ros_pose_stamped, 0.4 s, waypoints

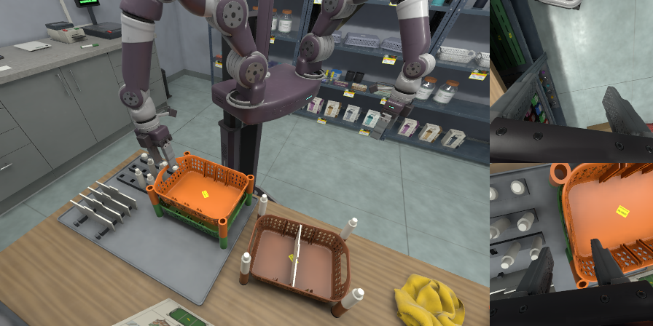R 10 -493 186, 19 7 -98, 90 37 20, 54. L 424 158 253, 0 0 -100, 0 100 0, 94. Base. Camera 567 -671 680, -52 51 -68, 67 74 5
right_pose: {position: {x: 0.0097, y: -0.4931, z: 0.1858}, orientation: {x: 0.553, y: 0.827, z: 0.083, w: 0.060}}
right_gripper: {position: 0.0538}
left_pose: {position: {x: 0.4238, y: 0.1578, z: 0.2526}, orientation: {x: 0.000, y: -1.000, z: -0.001, w: 0.001}}
left_gripper: {position: 0.0940}
base: {forward: 0.0000, left: 0.0000, turn_left: 0.000}

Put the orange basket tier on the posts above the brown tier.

right_pose: {position: {x: 0.0236, y: -0.4874, z: 0.1206}, orientation: {x: 0.553, y: 0.827, z: 0.083, w: 0.060}}
left_pose: {position: {x: 0.4236, y: 0.1578, z: 0.2526}, orientation: {x: 0.000, y: -1.000, z: -0.001, w: 0.001}}
base: {forward: 0.0000, left: -0.0001, turn_left: 0.000}
